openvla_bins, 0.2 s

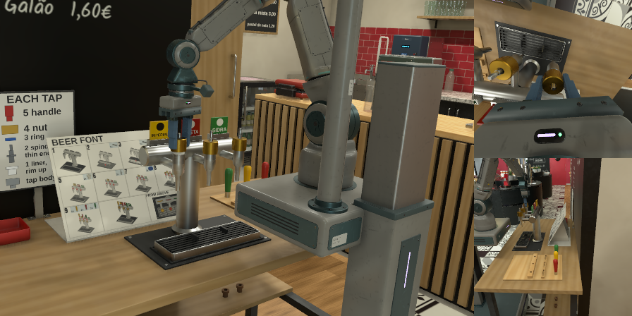R -148 -39 1265, -7 97 24, -56 16 -81, 39. Base. Camera 581, 6 -97 -24

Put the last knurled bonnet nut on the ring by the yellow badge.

128 131 129 128 125 126 68 128 128 128
